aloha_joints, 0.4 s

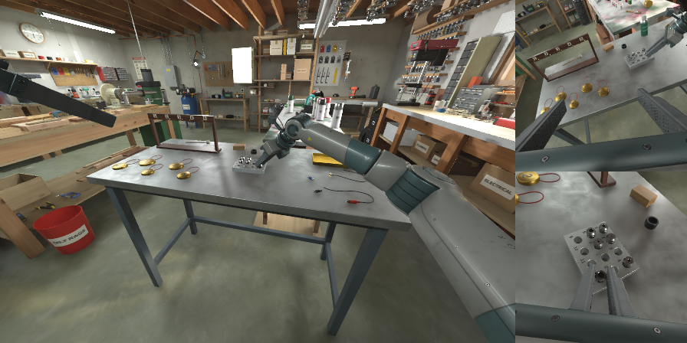R joints 91 16 -73 73 -101 64 10, 819 54 42, 46 50 -73, 74 -68 0, 20. L joints 126 76 -61 125 -84 94 32, 474 389 306, 83 -13 -55, -27 -95 -18, 128. Torso joints 467. Camera 145 9 360, 88 7 -47, 8 -100 0
[2.194, 1.318, -1.069, 2.187, -1.474, 1.644, 0.554, 1.00, 1.591, 0.285, -1.282, 1.279, -1.765, 1.111, 0.172, 0.15, 0.467]

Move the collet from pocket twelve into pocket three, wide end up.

[2.194, 1.318, -1.069, 2.187, -1.474, 1.644, 0.554, 1.00, 1.616, 0.274, -1.272, 1.256, -1.746, 1.131, 0.161, 0.00, 0.467]
